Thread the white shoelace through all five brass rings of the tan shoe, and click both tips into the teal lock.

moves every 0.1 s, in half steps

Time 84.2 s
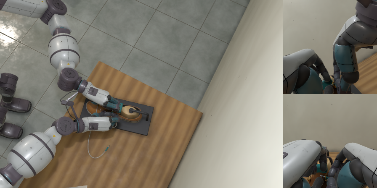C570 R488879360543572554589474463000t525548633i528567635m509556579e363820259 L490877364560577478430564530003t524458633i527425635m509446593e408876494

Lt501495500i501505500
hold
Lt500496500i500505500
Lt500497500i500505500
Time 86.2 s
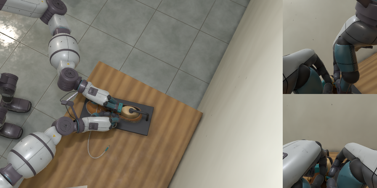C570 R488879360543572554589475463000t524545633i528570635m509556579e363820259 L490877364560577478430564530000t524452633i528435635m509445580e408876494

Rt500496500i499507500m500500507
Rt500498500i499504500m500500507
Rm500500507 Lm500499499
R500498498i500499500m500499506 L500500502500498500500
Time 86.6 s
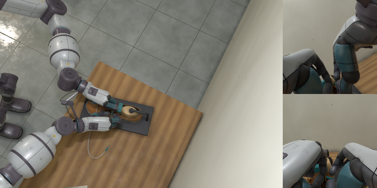C570 R488879360543572554589474463004t524541633i527576635m509555588e363820259 L490877364560577478430564530000t524451633i528435635m509444579e408876494

R498496492m500499505 L501500504502494500500
R497490484 L500498510502494498500e502500500
R495486476 L501496514502494498500e503498504
R494482469m499500501 L502492518504492499500e505494503
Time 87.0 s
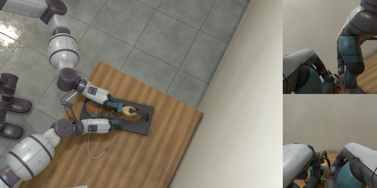C570 R487878356543572554589475463003t524542633i527575635m509554592e361819257 L490877366562576481429565528000t524451633i528435635m509444579e408876494

R493478465 L504492518507492505500e507492496
R494478469m500500501 L503492514509492506500
R493486477 L502494510507494507500
R496492489 L499498504505496505500
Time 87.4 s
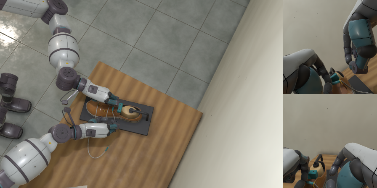C570 R486874351543572554589475463003t524542633i527575635m509554593e357815254 L491876369560579488426561528000t524451633i528435635m509444579e410875493

hold
hold
L500500500
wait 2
R503492505496500503500 L500496502498500500500
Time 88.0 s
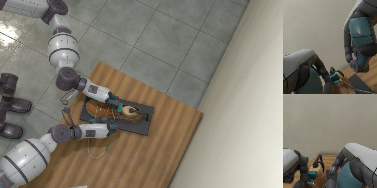C570 R486874350543572554589475463003t524542633i527575635m509554593e357815254 L490876369559580488425560528000t524451633i528435635m509444579e410875493

R506482511495502503500 L499492504
R508472519493502505500 L500488508496502499500
R509472523491502508500 L500488512496502499500
R511466522489502508500e535456511 L505486524494500501500
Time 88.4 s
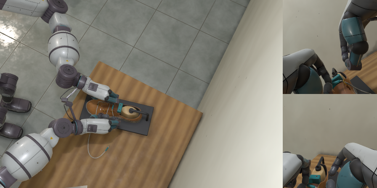C570 R487869354540577550590476463003t524542633i527575635m509554593e361810255 L490873371559579486425561527000t524451633i528435635m509444579e409874495

R511468522489502508500e535456513 L511484533491500504500
R511466522489502508500e536458515 L514478528484500509500
R509466523489502508500e534462516 L513470516476502515500
R508466521489502508500e534462518 L514464507471500518500
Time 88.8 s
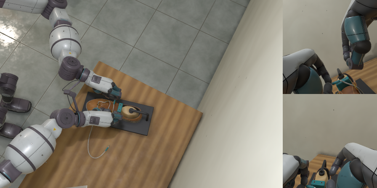C570 R489862358537582543591478464003t524542633i527575635m509554593e368803258 L493869375553581476421558520000t524451633i528435635m509444579e409873500

R508468521491502508500e532464518 L515462503471500520500
R509474525491502508500 L510466498475500517500
R509478525493500505500 L507468495480500512500
R507488523 L502478491489500506500
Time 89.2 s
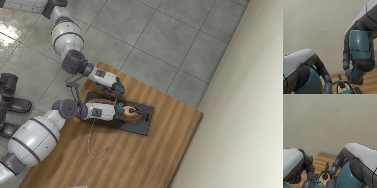C570 R490858362534586539591480464003t524542633i527575635m509554593e374797262 L494862374545581462415552510000t524451633i528435635m509444579e409873500

R506496519 L500484490e511492494
R504500511 L498492492
hold
hold
hold
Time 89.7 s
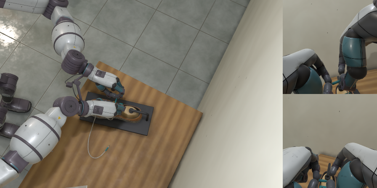C570 R491857364534586539591480464003t524542633i527575635m509554593e376796263 L494861373545581462415552510000t524451633i528435635m509444579e411872499

R499502506 L500500500495506503500
R502506512500502498500 L498500502491508504500
R504508518 L501500504492508502500
R504510518500500498500 L498500502496504501500
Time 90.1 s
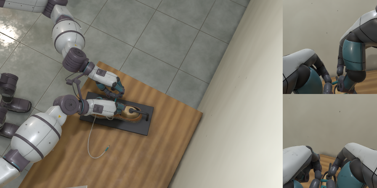C570 R491858366535586538591480463003t524542633i527575635m509554593e378798264 L494861373542580457415551512000t524451633i528435635m509444579e410872501

R503506514
R502506508t500502500i500498500
R501502504t500505500i500495500
Re502496502
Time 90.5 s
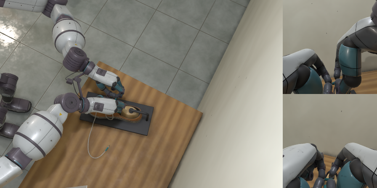C570 R492859368535585538591479464000t524543633i527573635m509554593e379799266 L494860373541580457415551512000t524451633i528435635m509444579e410871502

R500500502t500504500i501495500 Lt502493497i502508495
Rt500499500i501495500
Rt500498500i501495500
Rt500501499i500499499m500500499 Lt501495497i500506496
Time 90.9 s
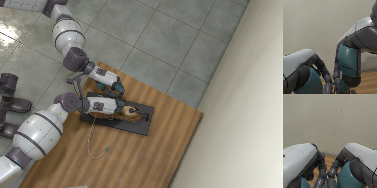C570 R492859368535585538591479464000t524545633i528567636m509554593e379798266 L494860373541580457415551512000t524451633i529435635m509444579e410872502

Rt501505498i500498498m500500496 Lt500498499i500502499
Rt501504498i500500498 Lt500501500i500499500
Rt500504499i500497499m500500496
Rm500500496 Lt500502500i500499500
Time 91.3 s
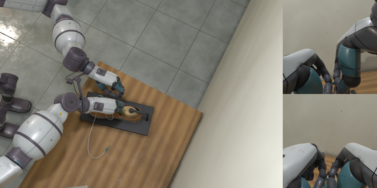C570 R492859368535585538591479464000t524546633i528567635m509554589e379798266 L494860373541580456415551512000t524451633i528434635m509444579e410872502

Rm500500496 Li500498500m500500501
Rt501504499i501496498m500500496 Lt500505500i499494500m500501506
Rm500500496 Lt500506500i498492500m500502509
Rm500500496 Lm500502509
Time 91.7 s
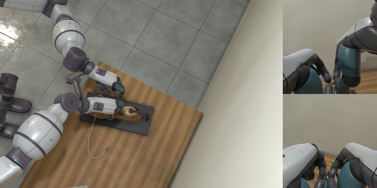C570 R492859368535585538591479464000t524547633i528567636m509555584e379798266 L494860373541580456415551512000t524456633i527428635m509445585e410872502

Lm500500507
Rt500504498m500501497
R499498496 L503500505m500500503
R500496492 L502498510
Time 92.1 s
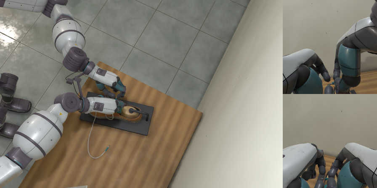C570 R492859368535585538591479464000t524547633i528567636m509555580e379798266 L494860373541580456415551512003t524459633i527425635m509446592e410871502

R508492480498500500500 L498498519
R518490466494500501500 L491500524
R536486444486500503500e500466500 L481504528
R551484431483500505500e505458503 L473504526
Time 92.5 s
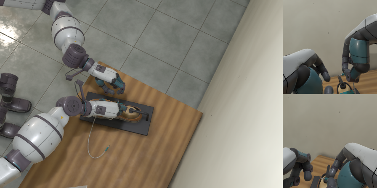C570 R495858361534587535591478465000t524547633i528567636m509556579e378795265 L492860378541580457415551512003t524459633i526425635m509446593e407871506

R562480422479500506500e510456508 L466504525
R561484419479502506500t501505498i501495497m500500499e510462508 L468508523498500500500
R560480423478502504500t501506497i501494496e513462512 L475506519496502499500
R555482426480502504500t501507497i501493496e510468510 L485510515496502499500
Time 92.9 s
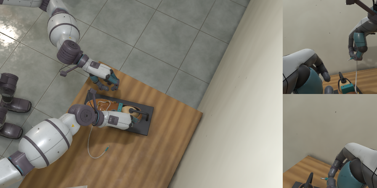C570 R507855345531593522592477467000t524547633i528567636m509556579e380787266 L486862382541579455415551511003t524459633i526425635m509446593e403873512

R548480435482500504500t500508496i501492495e513470514 L498508513491502498500
R538490444484500503500t501509496i502491495 L502514508489502498500
R524490467485494499500 L507514507489502498500
R506498491482484493500 L507516507489504498500
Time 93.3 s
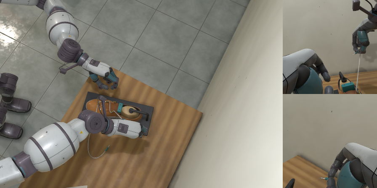C570 R515852334529595512593475471000t524547633i528567636m509556578e382783268 L486864384542576450416553509003t524459633i526425635m509446593e398874515

R488500513476472484500 L509512506487504498500
R475504527471460477500t501508496i501492495 L508512509487502496500
R469506537466452474500i501491495e471514475 L505512507489502496500
R467508537466448472500e473512479 L507514505489502498500
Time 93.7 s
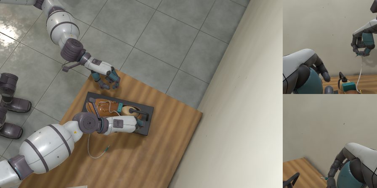C570 R512852338540592502592460501000t524547633i528567636m509556578e378785265 L487866385542571443417555507003t524459633i526425635m509446593e394877517

R467508539466448472500 L509512506487502498500
R469508537466448472500 L509512506487502496500
R467510537464448474500 L507514507489504496500
R466510535464446474500 L507512507489504498500e483510507
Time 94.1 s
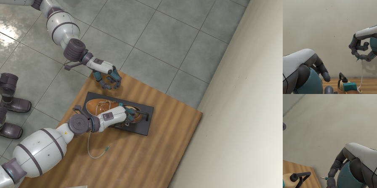C570 R506853345556582497575450543000t524547633i528567636m509556578e373788261 L489868386542565437418557504003t524459633i526425635m509446593e390880518

R468508535466446472500 L509512506487502498500e483510505
R468510535466446472500 L507516505487502498500e480516500
R468510535466446474500 L507514503489502498500
R470508533466446474500 L507512503491502498500
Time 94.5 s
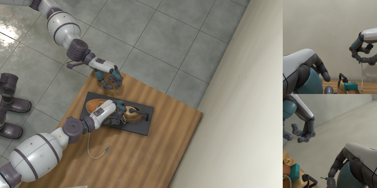C570 R500854353571570502543454577000t524547633i528567636m509556578e369793258 L491871387541560431418558501003t524459633i526425635m509446593e386882519

R472508532466448474500 L506510499
R471510530466448474500 L505510495
R474510532467450476500 L504508491
R479512529469454478500 L504508491
